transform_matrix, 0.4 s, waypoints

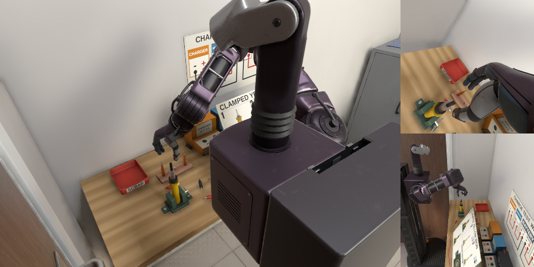R 366 65 220, 0 0 -100, 93 38 0, 44, tips 12 11 105, 20 67 105, 5 68 105, -8 34 56, -18 33 50. Base. Camera -190 265 697, 71 -40 -58, -52 -85 -6
matrix: -0.375 0.927 0.000 0.366 0.927 0.375 0.001 0.065 0.001 0.001 -1.000 0.220; gripper: 0.044; thumb: 0.012 0.011 0.105; index: 0.020 0.067 0.105; middle: 0.005 0.068 0.105; ring: -0.008 0.034 0.056; little: -0.018 0.033 0.050
base: 0.000 0.000 0.000

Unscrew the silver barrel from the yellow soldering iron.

matrix: -0.209 0.978 0.000 0.365 0.978 0.209 0.003 0.064 0.003 0.000 -1.000 0.208; gripper: 0.041; thumb: 0.012 0.015 0.104; index: 0.020 0.066 0.105; middle: 0.005 0.067 0.105
